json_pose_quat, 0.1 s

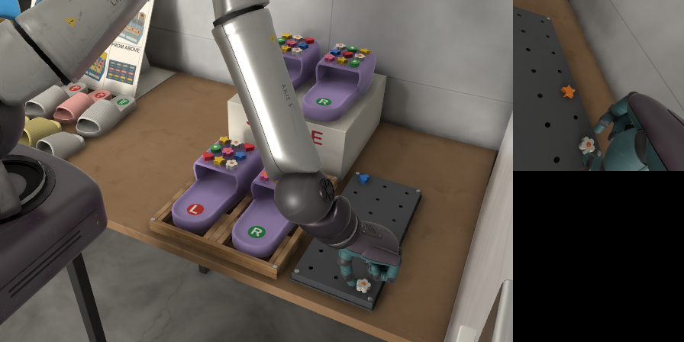R 351 -406 28, 2 -3 -100, 67 -74 3, 17, tips 15 25 124, 16 69 126, 7 44 74, -10 40 66, -21 39 59. Base. Camera -233 -516 656, 71 37 -59, 46 -89 0
{"arm": {"position": [0.351, -0.406, 0.028], "rotation": [0.016, 0.933, 0.359, 0.004], "gripper": 0.017, "thumb": [0.015, 0.025, 0.124], "index": [0.016, 0.069, 0.126], "middle": [0.007, 0.044, 0.074], "ring": [-0.010, 0.040, 0.066], "little": [-0.021, 0.039, 0.059]}, "base": [0.000, 0.000, 0.000]}

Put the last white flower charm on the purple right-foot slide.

{"arm": {"position": [0.351, -0.405, 0.025], "rotation": [0.017, 0.933, 0.359, 0.004], "thumb": [0.015, 0.024, 0.124]}}
